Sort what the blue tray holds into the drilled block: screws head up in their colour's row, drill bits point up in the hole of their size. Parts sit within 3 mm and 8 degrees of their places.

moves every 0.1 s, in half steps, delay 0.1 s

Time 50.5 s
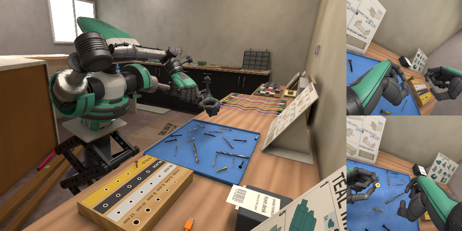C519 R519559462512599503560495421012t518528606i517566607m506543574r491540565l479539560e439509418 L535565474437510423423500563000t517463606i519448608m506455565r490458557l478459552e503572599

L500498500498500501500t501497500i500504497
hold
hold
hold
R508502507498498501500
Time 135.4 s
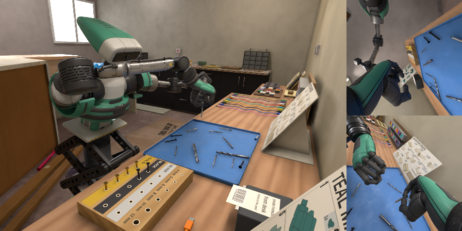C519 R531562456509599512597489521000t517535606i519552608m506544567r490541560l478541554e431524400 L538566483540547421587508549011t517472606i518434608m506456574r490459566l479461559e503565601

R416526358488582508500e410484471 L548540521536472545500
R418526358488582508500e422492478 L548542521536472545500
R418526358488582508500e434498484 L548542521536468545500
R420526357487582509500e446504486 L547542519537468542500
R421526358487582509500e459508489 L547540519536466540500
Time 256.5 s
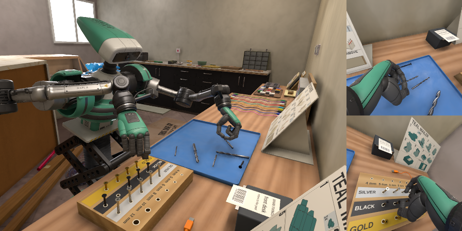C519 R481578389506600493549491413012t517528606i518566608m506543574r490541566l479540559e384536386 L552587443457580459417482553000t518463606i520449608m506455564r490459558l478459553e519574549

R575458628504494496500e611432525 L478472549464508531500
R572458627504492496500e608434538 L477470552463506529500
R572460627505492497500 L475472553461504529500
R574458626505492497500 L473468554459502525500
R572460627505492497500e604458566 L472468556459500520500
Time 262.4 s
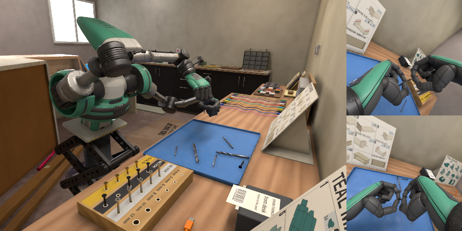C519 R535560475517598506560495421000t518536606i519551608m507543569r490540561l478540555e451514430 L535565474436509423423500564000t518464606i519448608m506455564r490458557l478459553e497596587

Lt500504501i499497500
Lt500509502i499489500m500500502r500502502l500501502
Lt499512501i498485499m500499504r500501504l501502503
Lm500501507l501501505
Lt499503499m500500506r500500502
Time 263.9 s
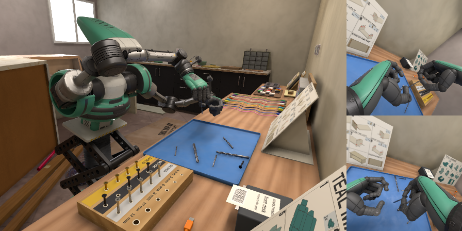C519 R532560469517598507560495421000t518537606i519551608m507544568r490541561l478540555e448513425 L540565478438512423423503563016t517475606i517431607m506457574r490460566l478461560e497596587

R473520393511498504500e444520414 L530526438506502445500
R468524377512496505500e430524409 L532534421511504432500
R466524369512496505500 L534538412514510424500
R464524368512496505500 L534538412516514420500
R465524366512496505500 L532538412520516419500
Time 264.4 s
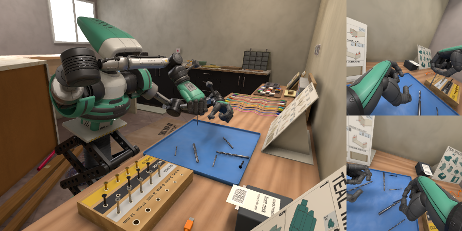C519 R525565441514598517563505422000t518537606i519551608m507544568r490541561l478540555e434519405 L549574461449547428437536568016t517475606i517431607m506457574r490460566l478461560e505595572

R465524366512496505500e420538442 L530536416523518420500
R465524368513498505500t500503499i501497498m500500499 L529534419523522421500
R465524368513498505500i501496497r500500499 L526534422523524421500
R466526369512498505500l501500499 L525532425524526423500
R465524370512496505500t500504498m500500499e448534477 L523534426525528425500
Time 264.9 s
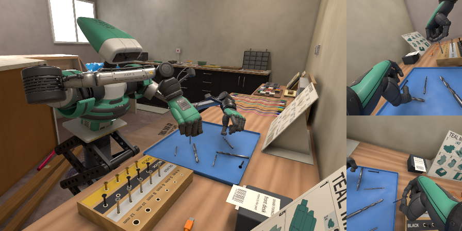C519 R516572408509596528564516425000t517537606i519551608m507544568r490541560l478540555e415530390 L557585441484583447482550584016t517475606i517431607m506457574r490460566l478461560e513587550

R468522382512496505500r500501499e461524484 L523532429525530425500
R473520400509498504500t501503499e470516488 L520534432528530426500
R481520427505498502500 L520532437529530428500
R487520455 L519532439528530430500
R493520477501500502500 L516528447523526439500
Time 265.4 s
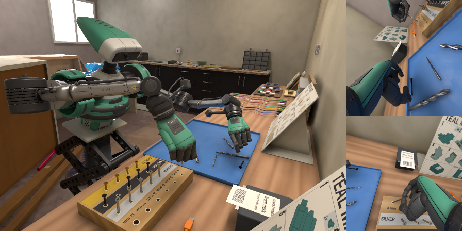C519 R509577384505593536566524429000t518536606i519551608m507544567r490542559l479540554e405536386 L564593425528590466530525592016t517475606i517431607m506457574r490460566l478461560e514575531

R498518492i500497498 L513522458519522453500
R500516500500500500500m500500501r500500501l500500501 L509514473513514469500
R501514502 L505506487508508480500
R498508501 L502502495
hold
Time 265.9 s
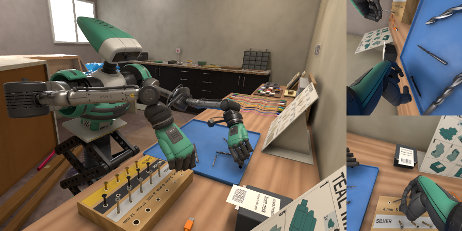C519 R509582382504593536565525429000t518536606i519551608m507544568r490542560l478540555e405538386 L568597417551581472547500588016t517475606i517431607m506457574r490460566l478461560e511569519

L500500500500500500500
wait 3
R502500504
R502502508
R503506510
R503508510
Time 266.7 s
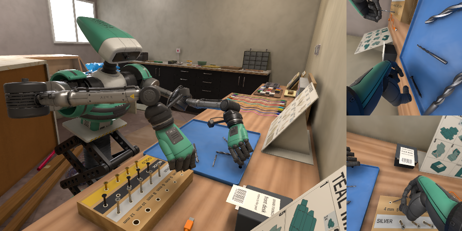C519 R509582383504593536566525429000t518537606i519551608m507544568r490542560l478541555e405538386 L568598417552581472547500588016t517475606i517431607m506457574r490460566l478461560e511569519

R503508510
R502506508
R500504504
hold
hold
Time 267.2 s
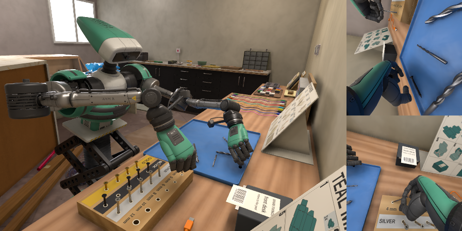C519 R510584384504593536565525429000t518537606i519551608m507544568r490542560l478541555e405539385 L568598417552581472547500588016t517475606i517431607m506457574r490460566l478461560e511569519

R500500500
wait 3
R498502501
R498504501
R498506501
R500506500
R500506500
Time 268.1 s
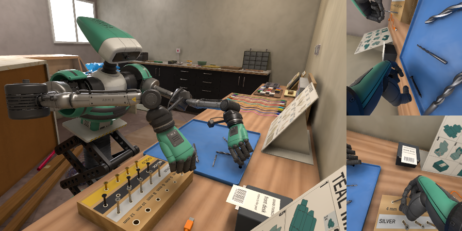C519 R509585384504593536565525429000t518537606i519551608m507544568r490542560l478541555e405539385 L568598417552581472547500588016t517475606i517431607m506457574r490460566l478461560e511569519

R500506500
R498506501
R498506501
hold
R501502502498500501500
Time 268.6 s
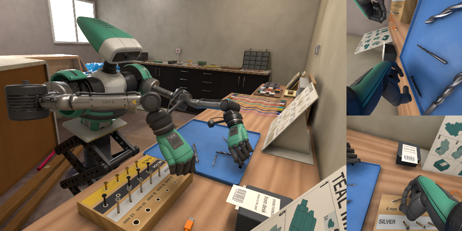C519 R509587384504593536565525429000t518537606i519551608m507544568r490542560l478541555e405540385 L568598417552581472547500588016t517475606i517431607m506457574r490460566l478461560e511569519

hold
hold
hold
R500498504493500499500
R500496509485500501500
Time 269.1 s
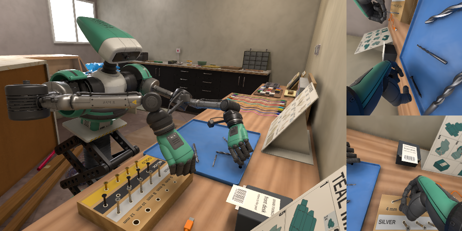C519 R509587384504593535565524428000t518537606i519551608m507544568r490542560l478541555e405540385 L568598417552581472547500588016t517475606i517431607m506457574r490460566l478461560e511569519

R501494515476500501500t500504498
R501494520468500503500m500500499r500500499l500500499
R503494523462500503500e514478506
R504496525459500503500e520476508
R504498525461500502500e520480508
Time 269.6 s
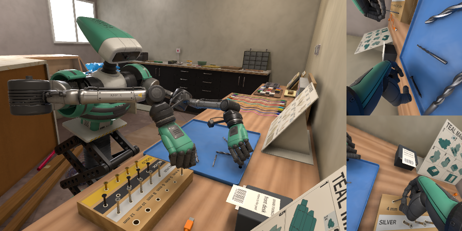C519 R510586388503599511565506424000t518537606i519551608m507544567r490542560l478541554e406537386 L568598417552581472547500588016t517475606i517431607m506457574r490460566l478461560e511569519

R502502521467500501500e519488506
R501502515476500501500e517488507
R501502511486500503500t500503499e513492505
R498502505m500500501
R499500503498500501500r500500501l501500501
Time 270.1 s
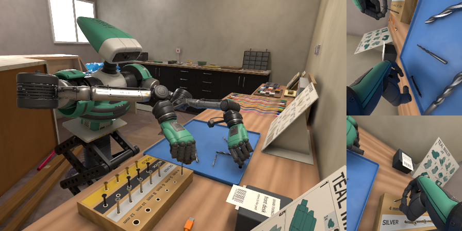C519 R510586391501599489565490425000t518537606i519551608m507544567r490542559l478540554e411533388 L568598417552581472547500588016t517475606i517431607m506457574r490460566l478461560e511569519

Ri500497499
hold
hold
R500504500
R500510500
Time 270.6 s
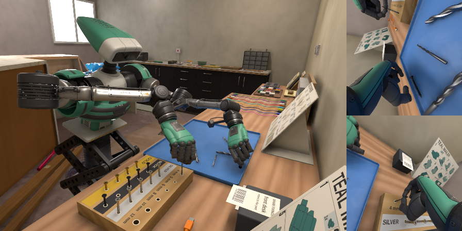C519 R510586391501599488565490425000t517537606i519551609m507544568r490542560l479540555e411533388 L568598417552581472547500588016t517475606i517431607m506457574r490460566l478461560e511569519

R498520501
R498522501
R500520500
R500516500
hold
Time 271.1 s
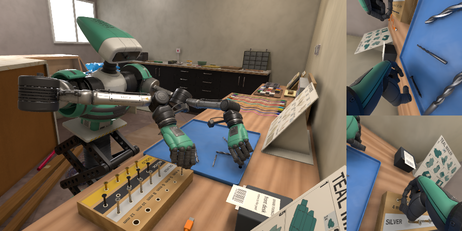C519 R510591391501599488565490425000t517537606i519551609m507544568r490542560l479540555e412535388 L568598417552581472547500588016t517475606i517431607m506457574r490460566l478461560e511569519

hold
hold
Rt500502499i500498498 L500502500500502500500
Rt500501500i500499500 L502504499
Rt500499500i500501500 L504508498500504500500
R499500498t500498500 L504512498500506500500
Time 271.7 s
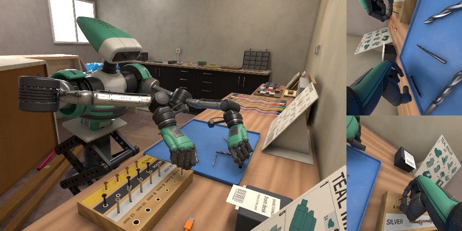C519 R510591391502599488565490425000t517537606i519552608m507544568r490542560l479540555e412535388 L568598417551581471548500588016t517475606i517431607m506457574r490460566l478461560e511569519

R499494498t500497500i500502500 L503516501500506500500
R500484500t500497500i499503500 L502518499500506500500
R499476503t500494500i499507500m500500501r500500501l500500501 L502518499
R498470505500498500500t499490501i498513500m500499503r500499503l500499502 L500516500
R496462515500496500500t500491501i499512500m500499504r500498503l500498503 L499514503
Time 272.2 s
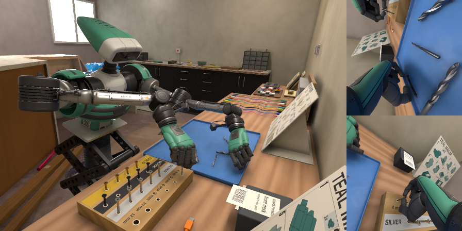C519 R510589391501599488565490425002t517533606i519556608m507544568r490541561l479540555e412535388 L569602416550581469552500585016t517475606i517431607m506457574r490460566l478461560e510569517

R498450528500492500500t500496500i499508499r500499503e494476505 L499514503
R496434547498486501500m499500503r500500502l500500502
R495418563498480501500t500501500r500500502 L498510501t502501502
R494404577498476501500m499501502r500500502l501500501 L495510503
R493396584501474502500l501500501e502458517 L492508506t502501502
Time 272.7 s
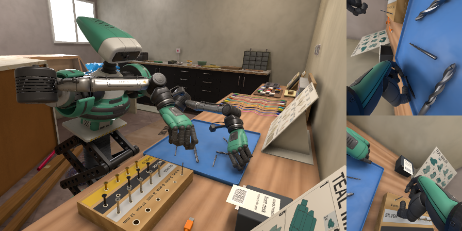C519 R509575400502599487572490431014t517526606i517568608m506543573r490540565l478539558e410529389 L568603417551581469552500585016t516475605i517431607m506457574r490460566l478461560e510570517

R492394587499474503500m500500501e505454520 L490500507
R492400582498476501500e508458521 L490500507t502500500
R493418566498480501500e507464519 L491500504
R495440549501484502500 L493502504
R498462528501490502500 L496494502
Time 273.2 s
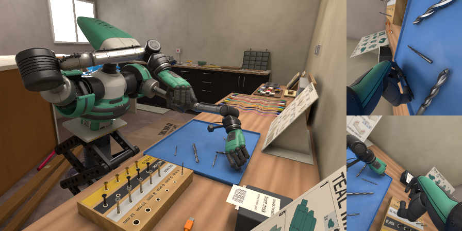C519 R507551419504599487584489448014t517526606i517568608m506543574r490540566l479539559e412519393 L566604418550581469552500585016t517475607i517431607m506457574r490460566l478461560e511572520

R499478516 L496490502
L496484502
L496484502
L498488501t499500500
hold
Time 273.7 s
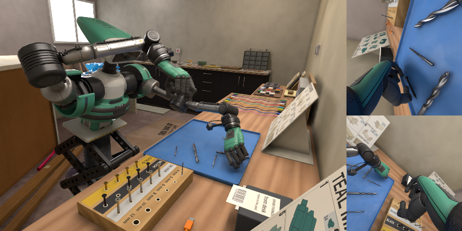C519 R507546424504599487587490451014t517526606i517568608m506543574r490540566l479539559e413517395 L565602418550581469552500585016t518475607i517431607m506457574r490460566l478461560e512573522

L500498500
hold
hold
L503500496
L506502495
L509506491
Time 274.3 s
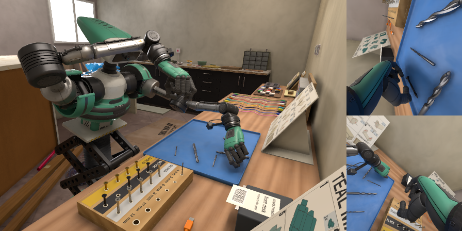C519 R507546424504599487587490451014t517526606i517568608m506543574r490540566l479539559e413517395 L566601418550581469552500585016t517475607i517431607m506457574r490460566l478461560e512572521

L509510491
L505512493
L502512499
L500510500
L498508501
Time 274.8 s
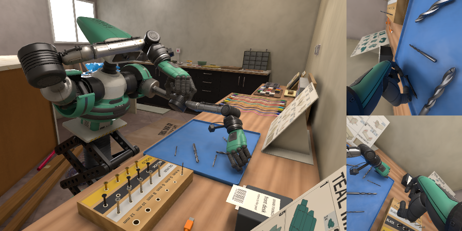C519 R507546423504599487587490451014t517526606i517568608m506543574r490540566l479539559e413517395 L567604416550581469552500585016t517475607i517431607m506457574r490460566l478461560e510571518

L496504502
L495504503
L492504506i500500501
L488504508
L483504511
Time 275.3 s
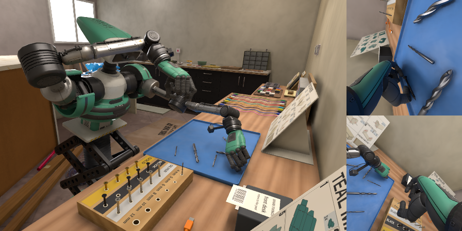C519 R507546423504599487587490451014t517526606i517568608m506543574r490540566l479539559e413517395 L566604417550581469552500585016t517475606i517431607m506457574r490460566l478461560e510572519

L481506512e509512527
L481506512
L481506512
L485506510i500499501
hold
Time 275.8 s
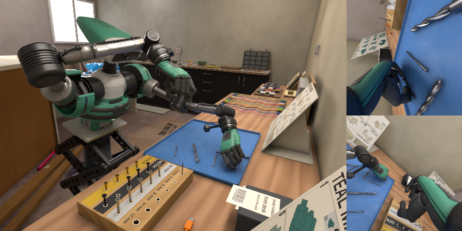C519 R507546424504599487587490451014t517526606i517568608m506543574r490540566l479539559e412517395 L562604419550581469552501585016t517475607i517431608m506457574r490460566l478461560e512575525

L497506504
hold
Li500499500
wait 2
L498500501t501495500i501505500
L498494501
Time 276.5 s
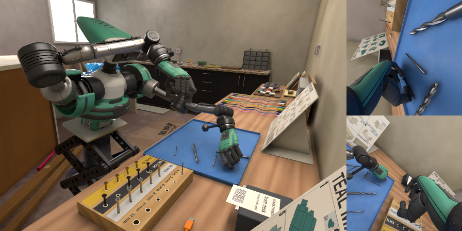C519 R507546424504599487587490451014t517526606i517568608m506543574r490540566l479539559e412517395 L561604420550581469552501585016t517475606i517431607m506457574r490460566l478461560e512576526

L499484503
L501474502t500498500i500503500
L501470502501498502500t500499500
L500472500501494506500t500499500
L502478504504486512500t500500499i500503499
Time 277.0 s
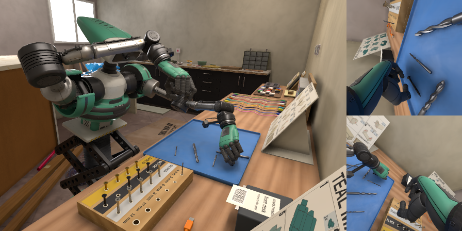C519 R507546424504599487587490451014t517526606i517568608m506543574r490540566l479539559e412517395 L561599420550581470551500586008t517470607i518437608m506457574r490460566l478461560e513574526

L504484507506476517500t500499500i500501500
L506488513508464525500t500499499i500502499
L507492514508454530500t500499500i500499500
L506494517507446532500
L508494516507442532500i500499501
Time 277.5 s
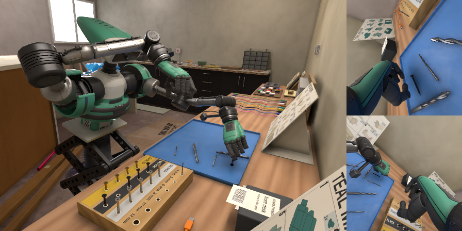C519 R507546423504599487587490451014t517526606i517568608m506543574r490540566l479539559e412517395 L562597423539591487526503597006t517468606i518438607m507457574r490460566l478461560e513570524

L509494518504438531500
L507496519501436529500
L508496521499434525500
L508496521496432524500e506494508
L508494521494430523500
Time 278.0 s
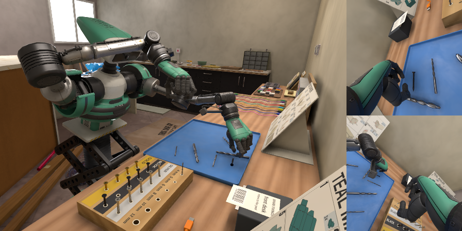C519 R507546423504599487587490451014t517526606i517568608m506543574r490540566l479539559e412517395 L563596429516599504472501596006t517468606i518437608m506457574r490460566l478461560e514568523

L507494523492428520500
L507496523488430517500
L506498521487434513500
L504498516487446511500
L502498513490458507500
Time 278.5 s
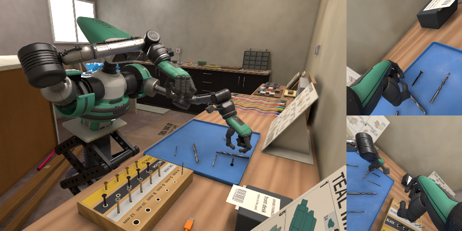C519 R507546423504599487587490451014t517526606i517568608m506543574r490540566l479539559e413517395 L564595434499600498423500564006t517468606i518437608m506457574r490460566l478461560e515569526

L500498509496474504500
L500498504498486501500
hold
hold
hold
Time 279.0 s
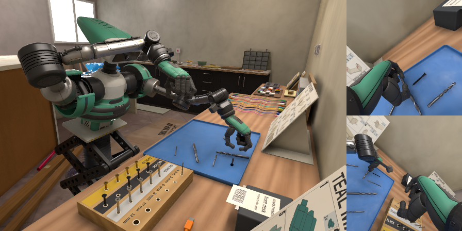C519 R507546423504599487587490451014t517526606i517568608m506543574r490540566l479539559e413517395 L565595435497600494414500550006t517468606i518437608m506457574r490460566l478461560e515571527

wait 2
L496502497498496501500
L495508494498492501500
L489516487500488500500
L488522484500484500500
L485528483500482500500
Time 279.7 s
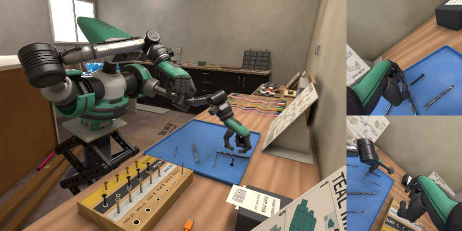C519 R507546423504599487587490451014t517526606i517568608m506543574r490540566l479539559e413517395 L563597433497600493411500545006t517468606i518437608m506457574r490460566l478461560e514571526

L486532485500482500500
L490534489500488500500
L495530494500494500500
L497524499
L497516499
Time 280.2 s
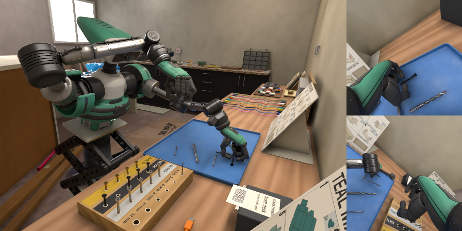C519 R507546423504599487587490451014t517526606i517568608m506543574r490540566l479539559e413517395 L561605430497600493406500535006t517468606i518437608m506457574r490460566l478461560e511574522

L498510501
hold
Lt500501501
hold
Li499500501
L500508500t500496501i500504501
L500506500
Li500504500
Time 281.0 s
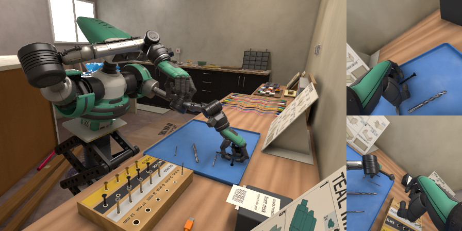C519 R506546424504599487587490451014t517526606i517568608m506543574r490540566l479539559e413517395 L561605430498600492406501535006t517468606i518438607m507457574r490460566l478461560e511575522

Lt500498500i500505500
hold
Lt500499500i500504501
Lt500498501i500504501
Li500504501
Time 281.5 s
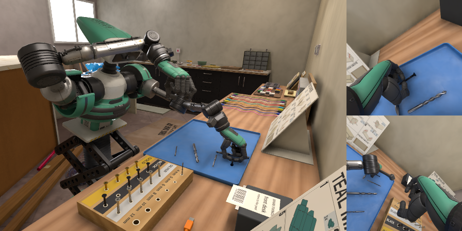C519 R507546424504599487587490451014t517526606i517568608m506543574r490540566l479539559e413517395 L561606430498600492406501535000t517464606i519444607m507457574r490460566l478461560e511575522

Lt500502500i500500501
Lt500500499i500501499
Lt501498498i501503498m500500497r500500497l501500497
Rt500502500i500498500 L498506501
R501500502t500502499i500498499m500500499r500500499 L498500501t500497499m500500497r500500497
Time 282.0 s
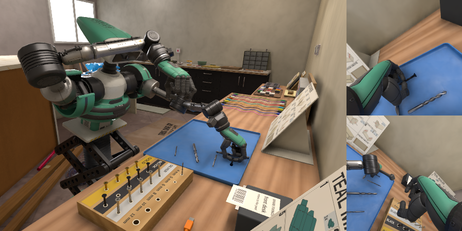C519 R507546424504599487587490451014t517526606i517568608m506543574r490540566l479539559e413517395 L561606430498600492406501535000t517463606i519446607m507457573r490460565l479461559e511575522

R503500505502500499500t500501500i500498500m500501500r499500500 L498494501t500497499m500500497r500500497l500500498
R505502515502504499500t500502499i500498499m500500499r500500499 L498484501m500500497l500500498
R508504525504506498500t500502499i500498499m500500497r500500497l500500498 L498474501i500503499m500500497r500500497l500500498e504482500
R512508538504510498500t500500501i500500501m500500501r500500501l500500501 L500468504497500504500t501497499m500500497r500499497l501499498e506482504
R516510546505512497500t500499501i500501501r500500501l500500501 L498468510495502507500m500500497l501499498e510488511
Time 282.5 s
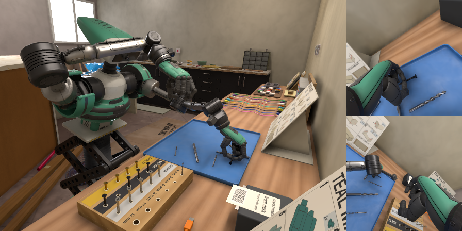C519 R508546426504599488586490449010t517529605i518565607m506543573r490540565l479539559e414516396 L561603430497600493406500535000t517463606i519447607m507457568r490460561l479460555e512573522

R519514551507512496500l500500501 L494470519488506517500t501496499m500499498l500499498
R521512552506512495500 L488468530480510528500i501504498m500499498r500499499
R520510555506514495500 L484464544470514539500
R520510557507514496500e541484533 L478462554461516546500
R519512556507514496500 L473460563454516552500r500499499
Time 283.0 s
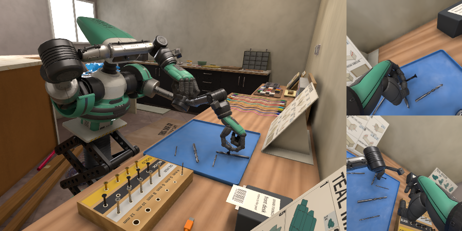C519 R512549438507600493579490440012t517528606i518566608m506543574r490540566l479539560e424514401 L558595435479596481410489542000t518462606i519447608m507456565r490459558l478459553e515574530

R520512553505514497500 L470458566450516552500
R520512553507514496500 L468454570444514550500
R520512553507514496500 L465454573440512545500
R518512554507514496500 L460450578438506542500
R518512554505514497500e537492542 L456448582436502537500
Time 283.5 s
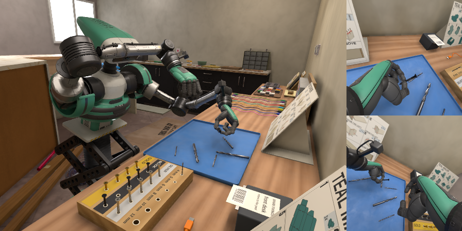C519 R517552452509600498571492430012t517528606i518566608m506543574r490540566l479539560e434511410 L549583450441564450424477561000t518462606i519447608m507456564r490458557l478459552e513588550

R518512554507512496500e534492541 L452444584435498530500
R518510549506512495500 L452446582437492522500
R515508539504510496500 L459452570449490514500
R511508530504508498500 L467464554464490509500
R507504519 L478476533478492504500
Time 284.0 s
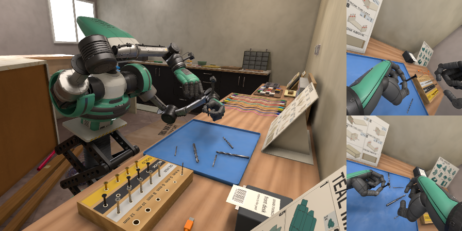C519 R522555465512599502563494422012t517528606i518566608m506543574r490540566l479539560e442510420 L538568470434518427425495566000t518462606i519447608m507456564r490458557l478459552e496606566

R503502510502502499500 L488488517
R501500502
L498498501498500501500
hold
hold
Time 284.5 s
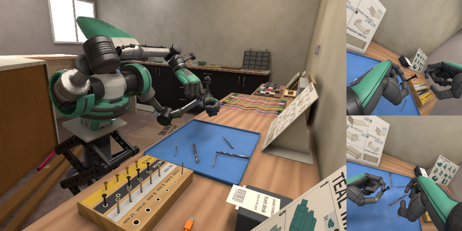C519 R523556467513599503561495421012t517528606i518566608m506543574r490540566l479539560e444511422 L535565474437509423423500563000t518462606i519447608m507456564r490458557l478459552e490610569

L500498500
hold
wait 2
R506502504
R513504509498502501500
R526510516
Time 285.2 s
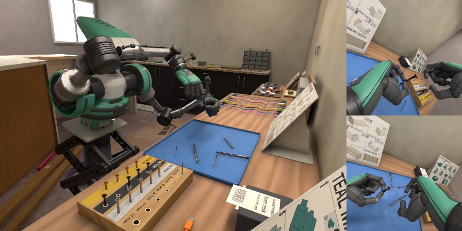C519 R524556468513599503561495421012t517528606i518566608m506543574r490540566l479539560e444511422 L535565474437509423423500563000t518462606i519447608m507456564r490458557l478459552e490610569

R535512521496500502500
R539514525
R538514526498500501500
R532514524e522508536
R524510517e515502530
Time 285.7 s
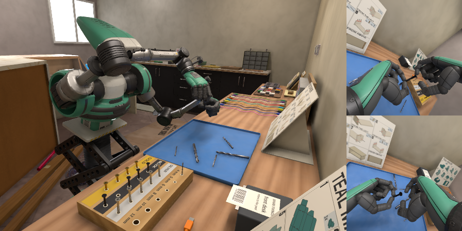C519 R532560473511599501561494421012t517528606i518566608m506543574r490540566l479539560e451513430 L535565474437509423423500563000t518462606i519447608m507456564r490458557l478459552e490610569

R513506509e507502514
R504502504
hold
hold
hold
hold
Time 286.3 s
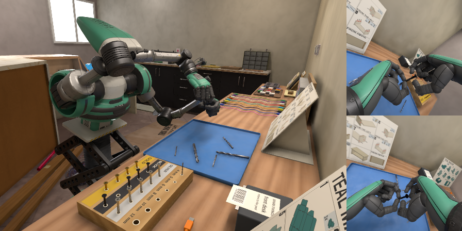C519 R535561475511599501561494421012t517528606i518566608m506543574r490540566l479539560e453514434 L535565474437509423423500563000t518462606i519447608m507456564r490458557l478459552e490610569

hold
R499500498t500505500i500495500
R499502498
R500502500i500495500
Ri501495500
Ri501495500
Rt501501500i501494500
